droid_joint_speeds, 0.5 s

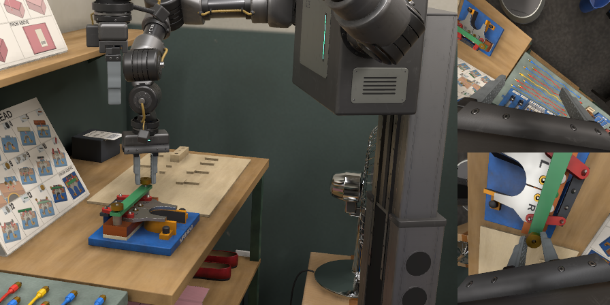R joints 90 21 -121 99 -59 -5 -110, 495 -181 106, 0 0 -100, 99 12 0, 28. L joints 128 25 -127 88 -73 35 147, 572 272 422, 0 0 -100, 0 100 0, 110. Torso joints 865. Base. Camera 580 1498 665, -17 -95 -28, -99 16 3

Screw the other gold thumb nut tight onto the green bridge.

[-0.11, 0.05, 0.20, -0.03, -0.18, -0.06, 1.25, 1.00, 0.00, 0.00, 0.00, 0.00, 0.00, 0.00, 0.00, 0.00, 0.000, 0.000, 0.000, 0.000]
